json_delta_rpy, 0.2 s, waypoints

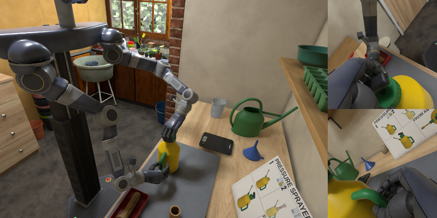R 493 29 125, 0 98 -21, 100 0 0, 19, tips 15 30 124, 21 64 125, 4 63 125, -13 64 121, -28 66 109. L 482 127 239, 1 0 -100, 37 93 0, 57, tips 15 -11 124, 21 -83 125, 3 -82 125, -13 -75 121, -28 -77 109. Base. Camera 735 -578 855, -33 79 -51, 91 42 5

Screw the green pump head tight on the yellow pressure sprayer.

{"right": {"position": {"x": 0.3, "y": -0.3, "z": -0.8}, "grip": 0.18, "thumb": {"thumb_x": 0.0, "thumb_y": 1.9, "thumb_z": 0.0}, "index": {"index_x": 0.2, "index_y": 0.3, "index_z": -0.5}, "middle": {"middle_x": 0.0, "middle_y": -0.1, "middle_z": 0.0}, "ring": {"ring_x": 0.0, "ring_y": -0.1, "ring_z": 0.0}, "little": {"little_x": 0.0, "little_y": -0.1, "little_z": 0.0}}, "left": {"position": {"x": 0.4, "y": 1.0, "z": -2.1}, "rotation": {"roll": 0.2, "pitch": 0.1, "yaw": -29.6}, "grip": 0.43, "thumb": {"thumb_x": 0.4, "thumb_y": -15.2, "thumb_z": -0.9}, "index": {"index_x": -0.2, "index_y": 11.0, "index_z": -0.9}, "middle": {"middle_x": 1.0, "middle_y": 6.5, "middle_z": -1.0}, "ring": {"ring_x": 0.0, "ring_y": 0.2, "ring_z": 0.0}, "little": {"little_x": 0.1, "little_y": -0.4, "little_z": 0.0}}, "base": {"forward": 0.1, "left": 0.1, "turn_left": 0.0}}
